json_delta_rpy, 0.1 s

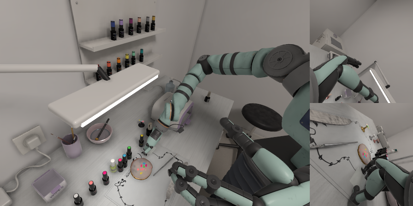R 441 -302 1, 16 -18 -97, 72 69 -1, 28, tips 13 11 90, 13 67 92, 5 36 62. L 467 15 442, 52 -85 8, -85 -51 12, 81, tips 13 10 103, 18 -89 104, 3 -89 105. Camera 568 114 588, -23 -77 -60, -97 22 10

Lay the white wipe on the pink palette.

{"right": {"position": {"x": -0.2, "y": -0.4, "z": -2.6}}}
